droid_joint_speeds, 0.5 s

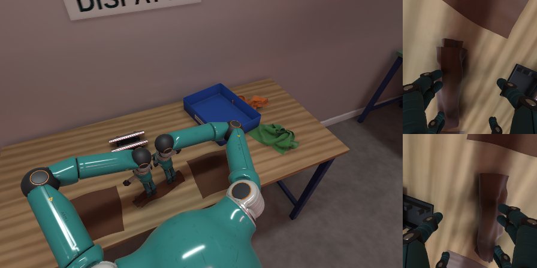R joints 96 56 -56 123 80 -98 -103, 449 -100 65, 22 3 -98, -96 -16 -22, 100, tips 0 -59 146, 12 58 147, -12 58 147. L joints 130 42 -91 114 -88 77 108, 434 0 66, 23 3 -97, 96 16 23, 100, tips 0 59 146, 12 -57 147, -12 -58 147. Torso joints 411. Base. Camera -181 104 977, 58 -37 -72, -53 -85 1

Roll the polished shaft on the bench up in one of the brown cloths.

[-0.07, -0.02, -0.05, 0.00, -0.06, 0.04, 0.00, 0.20, 0.000, 0.000, 0.000, 0.000, 0.000, 0.000, 0.000, 0.000, 0.000, -0.07, -0.02, -0.03, -0.02, -0.04, -0.04, -0.01, 0.21, 0.000, 0.000, 0.000, 0.000, 0.000, 0.000, 0.000, 0.000, 0.000, 0.000, 0.000, 0.000, 0.000]
